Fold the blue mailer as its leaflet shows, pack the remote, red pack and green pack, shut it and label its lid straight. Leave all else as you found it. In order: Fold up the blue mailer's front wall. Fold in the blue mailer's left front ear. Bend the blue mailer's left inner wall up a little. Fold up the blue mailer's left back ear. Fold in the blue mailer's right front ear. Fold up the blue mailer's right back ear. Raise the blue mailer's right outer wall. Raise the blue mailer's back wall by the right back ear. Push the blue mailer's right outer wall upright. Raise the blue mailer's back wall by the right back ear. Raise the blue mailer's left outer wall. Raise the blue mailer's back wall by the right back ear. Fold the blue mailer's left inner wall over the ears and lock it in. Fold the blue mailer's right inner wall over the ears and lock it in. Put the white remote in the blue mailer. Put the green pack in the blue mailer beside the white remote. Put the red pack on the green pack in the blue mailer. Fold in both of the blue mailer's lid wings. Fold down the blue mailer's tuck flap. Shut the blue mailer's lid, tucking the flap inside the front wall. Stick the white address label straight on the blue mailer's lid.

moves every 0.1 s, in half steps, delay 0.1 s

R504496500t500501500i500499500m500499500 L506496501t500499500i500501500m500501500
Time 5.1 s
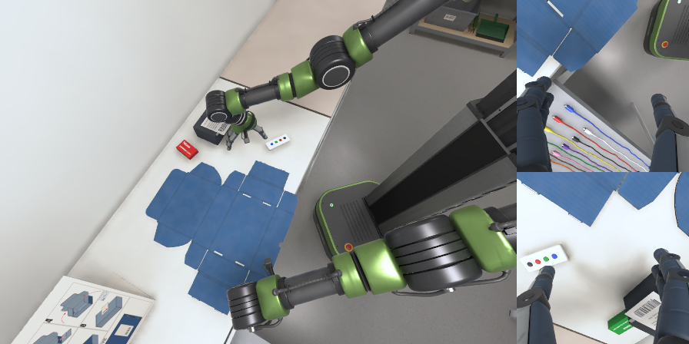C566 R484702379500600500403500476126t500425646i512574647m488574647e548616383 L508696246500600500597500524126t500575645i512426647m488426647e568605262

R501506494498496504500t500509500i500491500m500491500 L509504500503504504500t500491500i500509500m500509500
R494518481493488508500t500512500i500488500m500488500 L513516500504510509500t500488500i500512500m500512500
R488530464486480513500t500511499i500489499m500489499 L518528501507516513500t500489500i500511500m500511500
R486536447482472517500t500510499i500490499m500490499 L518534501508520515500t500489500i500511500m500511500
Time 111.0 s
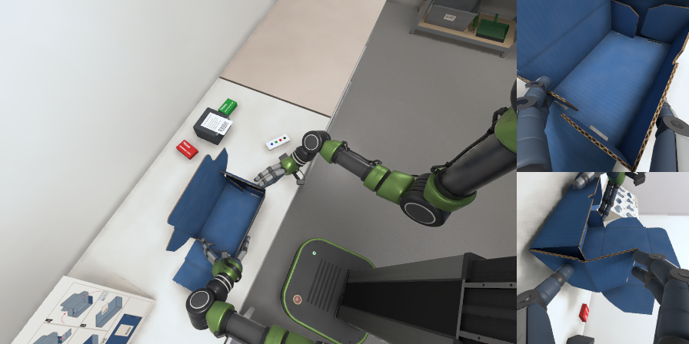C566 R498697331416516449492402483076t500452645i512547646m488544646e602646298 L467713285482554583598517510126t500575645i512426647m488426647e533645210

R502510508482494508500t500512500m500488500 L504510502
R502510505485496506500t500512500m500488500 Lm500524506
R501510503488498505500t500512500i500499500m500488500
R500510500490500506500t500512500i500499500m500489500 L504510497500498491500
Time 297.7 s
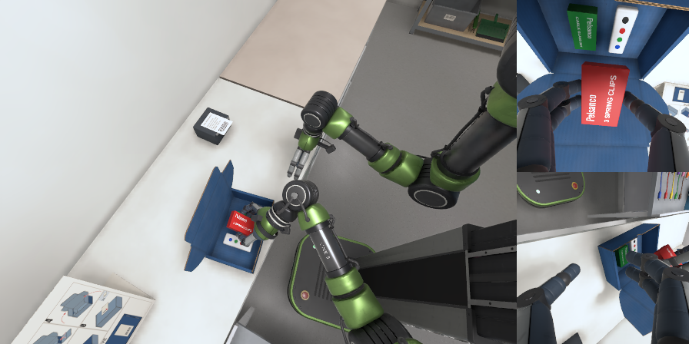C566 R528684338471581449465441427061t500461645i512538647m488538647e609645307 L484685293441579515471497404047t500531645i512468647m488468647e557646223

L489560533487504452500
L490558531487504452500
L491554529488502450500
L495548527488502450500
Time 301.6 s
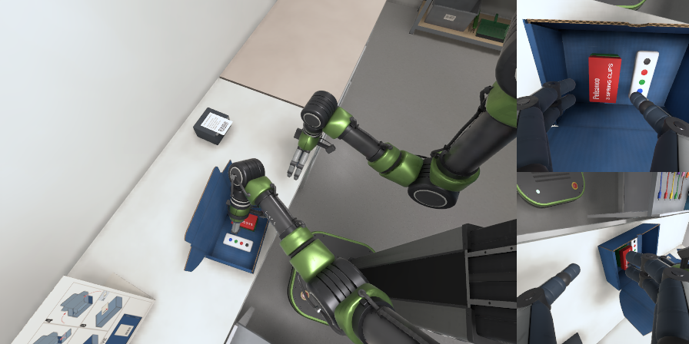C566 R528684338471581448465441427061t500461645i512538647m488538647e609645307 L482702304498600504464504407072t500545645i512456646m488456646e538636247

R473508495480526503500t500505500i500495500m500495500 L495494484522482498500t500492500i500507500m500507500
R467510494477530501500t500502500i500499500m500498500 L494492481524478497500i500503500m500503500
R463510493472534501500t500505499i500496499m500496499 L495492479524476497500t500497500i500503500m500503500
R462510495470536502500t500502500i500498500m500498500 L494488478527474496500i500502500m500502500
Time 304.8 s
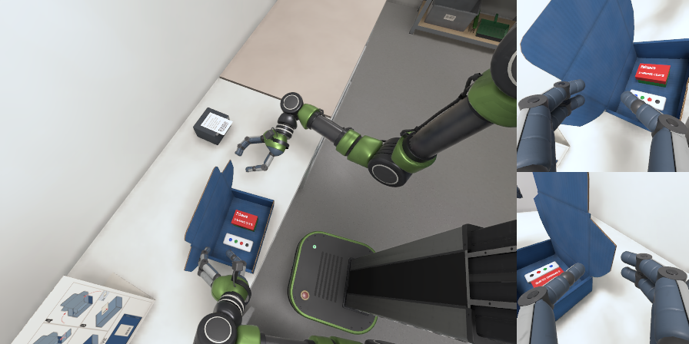C566 R485678345413530460455485588048t500467645i512532647m488532647e587646324 L468671268458553574585552510047t500533645i512468647m488468647e561647211

L467484452532472474500
L465490451532474474500
L465498451534476475500
L466506454534480475500
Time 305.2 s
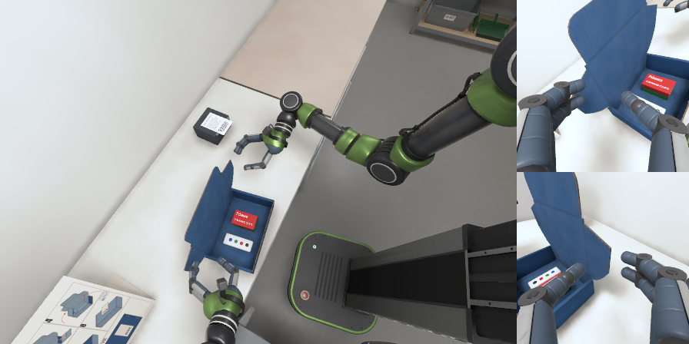C566 R484677346413529461457491590048t500467645i512532647m488532647e587646324 L463669261454547575588536532047t500533645i512468647m488468647e559647211

L465520460534484475500
R503498499 L464532465534488475500
L468540471533490477500
L472542476529492480500
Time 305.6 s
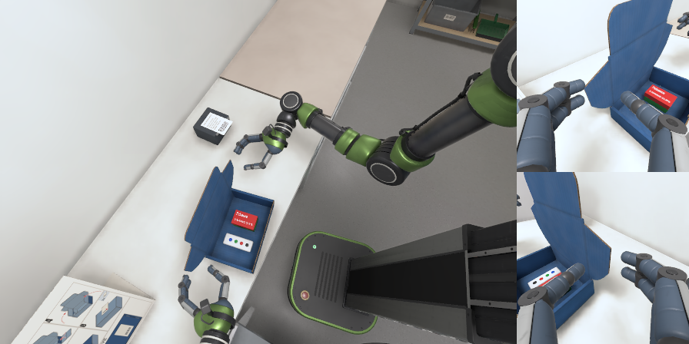C566 R484677346413529461457491590048t500467645i512532647m488532647e587646324 L457671255452539579588517545047t500533645i512468647m488468647e554646210

L483532486521494486500
L490518493
hold
hold
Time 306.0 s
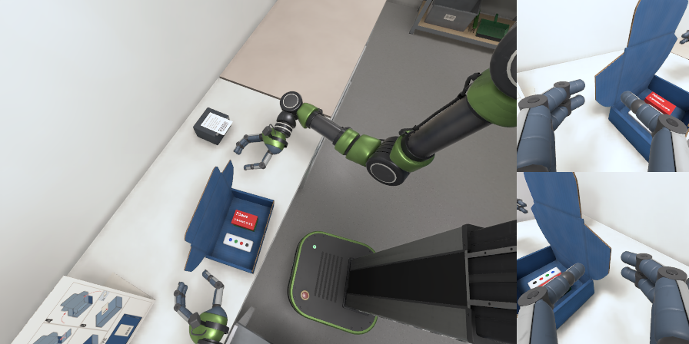C566 R484677346413529461457491590048t500467645i512532647m488532647e587646324 L453676252453532582587503549047t500533645i512468647m488468647e549646209

hold
L503498499
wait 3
L504498502
hold
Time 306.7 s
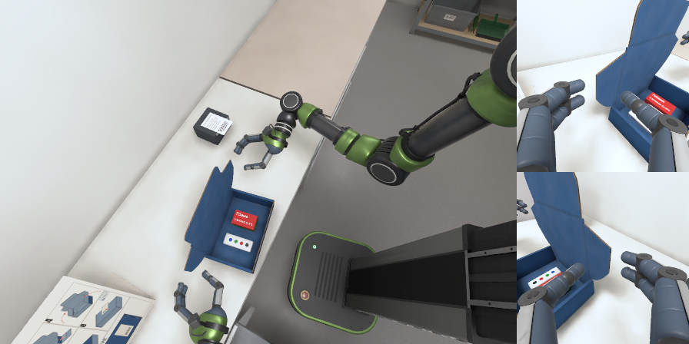C566 R484677346413529461457491590048t500467645i512532647m488532647e587646324 L453677252452532582587502550047t500533645i512468647m488468647e549646209

hold
hold
hold
R481506490 L491508520
R461514479 L480514541
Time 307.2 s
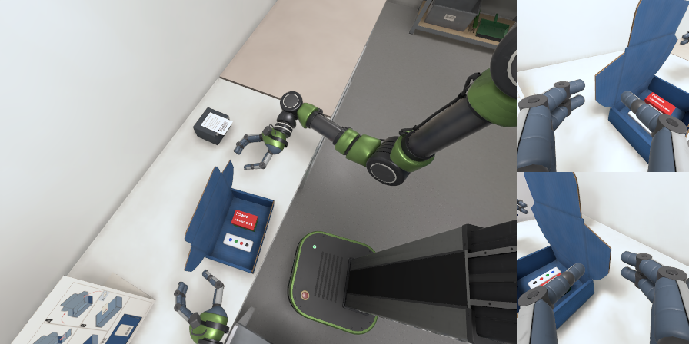C566 R484677346413529461457491590048t500467645i512532647m488532647e587646324 L453677252452532582587502550047t500533645i512468647m488468647e549646209

R444520469 L473520558
R440522468 L470520563
R456514476 L479516548
R475506487
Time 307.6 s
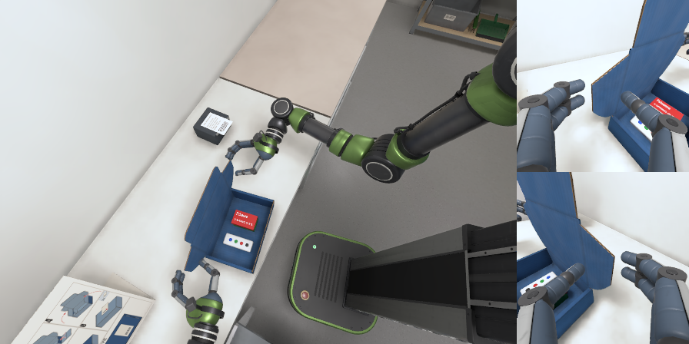C566 R475680342413529461457491590048t500467645i512532647m488532647e583646326 L449680261453532582587502549047t500533645i512468647m488468647e546645210

hold
hold
hold
hold
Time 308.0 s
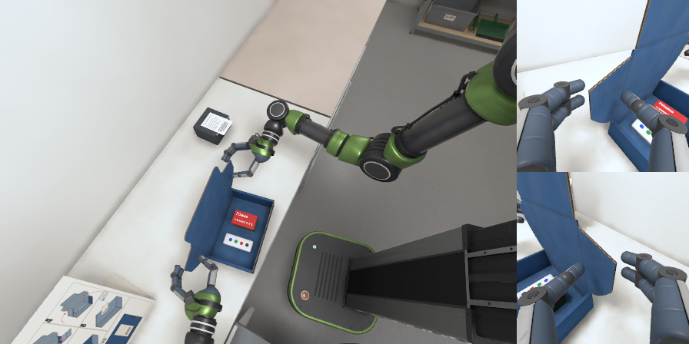C566 R473680340413529461457491590048t500467645i512532647m488532647e582645326 L448680263452532582587502550047t500533645i512468647m488468647e544645210

Rt500503501i500495500m500496500 Lt500496501i500504500m500505500
Rt500504500i500494499m500495500 Li500505500m500506500
Rt500504500i500494499m500495500 Lt500495500i500505500m500506500
Rt500505500i500494500m500495500 Lt500494500i500505500m500506500
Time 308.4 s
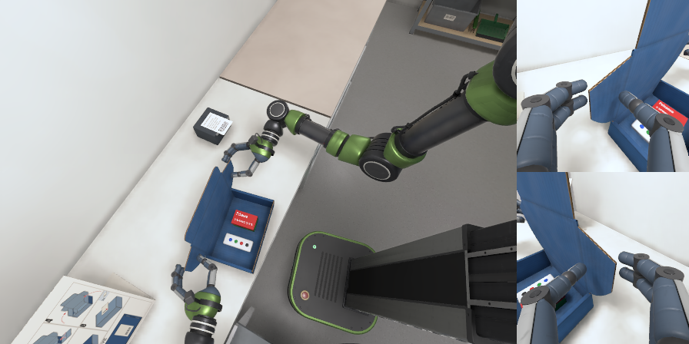C566 R473680340413529461457491590041t500470645i512528647m488528647e582645327 L448681263453532582587502550040t500530646i512472647m488473647e544645210

Rt500504500m500495500 Lt500494500i500505500m500506500
Rt500504500i500495500m500495500 Lt500494500i500505500m500506500
Rt500505500i500495500m500495500 Lt500494500i500505500m500506500
Ri500495500m500495500 Lt500494500i500505500m500506500
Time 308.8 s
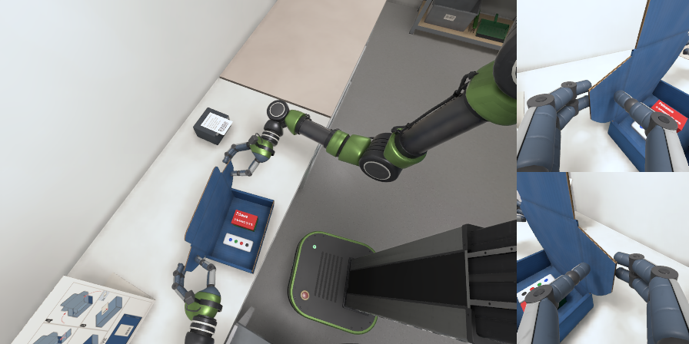C566 R473680340413529461457491590031t500475645i512522647m488523647e582645327 L448681263453532582587502550027t500523646i512478647m488480647e544645210

Rt500504500i500495500m500495500 Lt500494500i500505500m500506500
Rt500504500i500495500m500495500 Lt500494500i500505500m500506500
Rt500504500i500495500m500495500 Lt500494500i500505500m500506500
Rt500504500i500495500m500495500 Lt500497500i500505500m500506500
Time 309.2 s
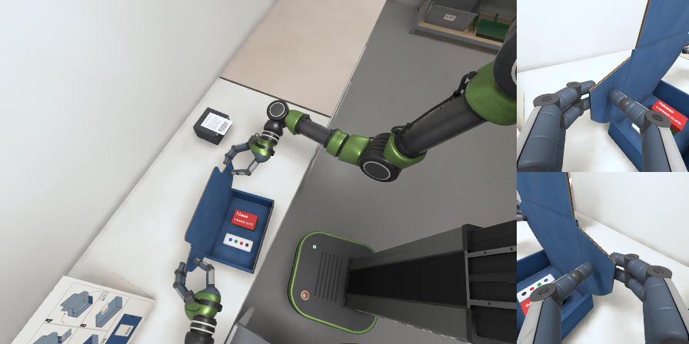C566 R473680340413529461457491590018t500481645i512515647m488516647e582645327 L448681263453532582587502549013t500515646i512484647m488486648e544645210

Rt500504500i500495500m500495500 Lt500500499i500505500m500501499
Rt500504500i500495500m500495500 Li500505500
Rt500504500i500494500m500494500 Li500505500
Rt500504500i500494500m500494500 Li500506500
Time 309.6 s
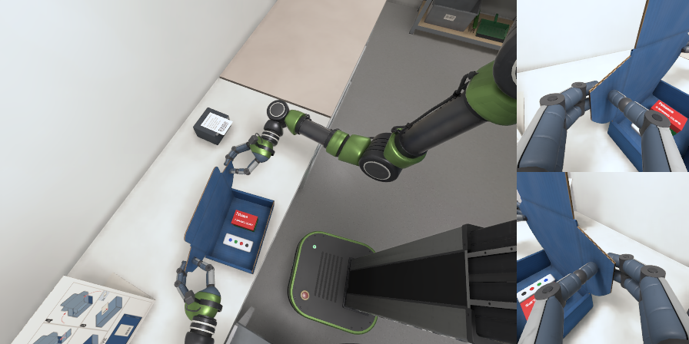C566 R473680340413529461457491590010t500485645i512510647m488512647e582645327 L448681263453532582587502549010t500515645i512489647m488487647e544645210

Rt500499500i500494499m500500499 Li500506500
Rt500505498i500496498m500495497 Lt500497499i500502499m500503499
Rt500511495i500493496m500491495 Lt500491497i500505497m500508497
Rt500516493i500491495m500487495 Lt500486494i500509495m500512495
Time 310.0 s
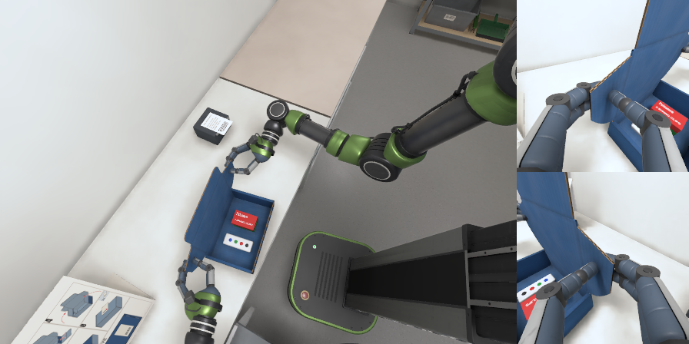C566 R473680340413529461457491590004t500487645i512506646m488509646e582645327 L448681263453532582587502549006t500514645i512494646m488488646e544645210

Ri500491495m500489495 Lt500486494i500510495m500512495
Ri500490495m500489496 Li500510495m500511496
Li500510495
hold
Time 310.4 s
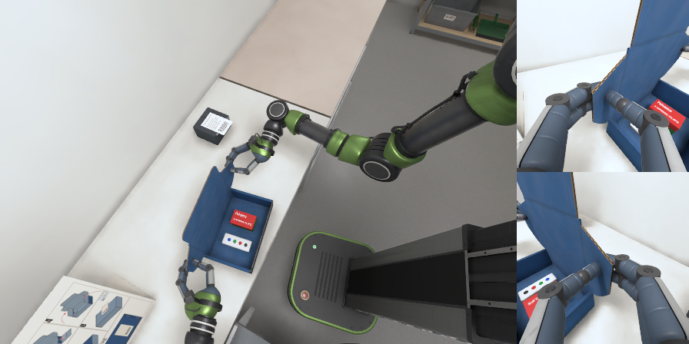C566 R473680340413529460456491590000t500489644i512506646m488508646e582645327 L448681263453532582587502549001t500511644i512495646m488491646e544645210

Rm500489495
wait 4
R503500499497502496500
R503498499494502494500 L503498499502500501500
R505498498494504494500 L505498498
R507498495495504497500 L510498499
R511498492494504499500 L514498499503498499500
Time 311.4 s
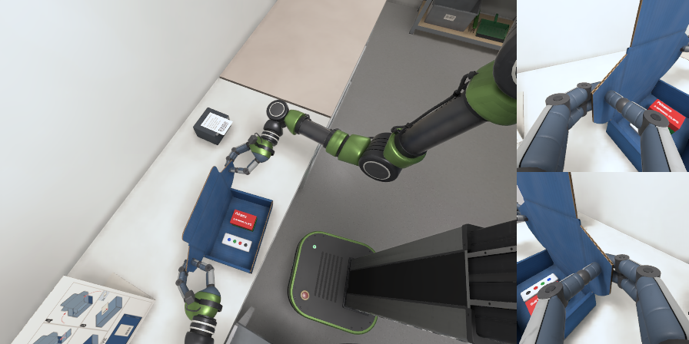C566 R473680340413530460457494590000t500490644i512506646m488508646e582645327 L448681263453532582587502549001t500511643i512495646m488491646e544645210

R512498491 L516498500
R515498490496504500500 L518498501503498499500
R513498489496504500500t500510496i500490495m500488495 L517498502t500490496i500511495m500511495
R513500489 L517498502504498502500
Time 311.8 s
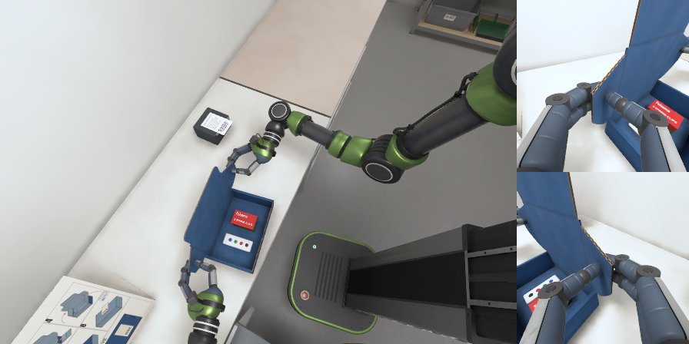C566 R475680339413530461458496591000t500491643i512506646m488509646e583646325 L450680263453531582587501550000t500510643i512495646m488491646e546645210

R511500488496504500500 L519498503504496502500
R510502481496508500500 L520500509504492502500
R510502473497512501500t500508497i500488494m500486493 L524500515504488502500t500492497i500512494m500512495
R509502466496516503500 L527502521504486502500
